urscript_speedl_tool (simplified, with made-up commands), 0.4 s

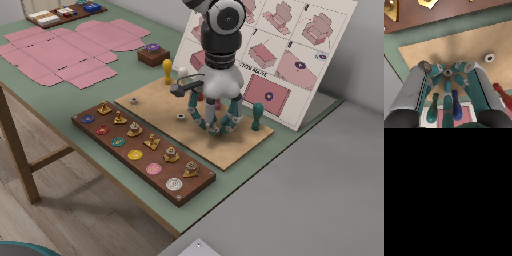R 57 492 661, 0 100 0, 35 0 94, 29, tips 0 -22 147, 22 -7 146, 13 18 147, -13 18 147, -21 -7 147. Camera 527, 1 61 79, 100 -1 0

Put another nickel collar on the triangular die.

speedl(in_tool([0.000, 0.000, 0.022, 0.00, 0.00, 0.00]), a=5)
rq_move(251)
set_thumb([0.000, 0.022, -0.001])
set_index([-0.018, 0.007, 0.000])
set_middle([-0.014, -0.018, -0.001])
set_ring([0.014, -0.017, -0.001])
set_little([0.020, 0.008, -0.001])
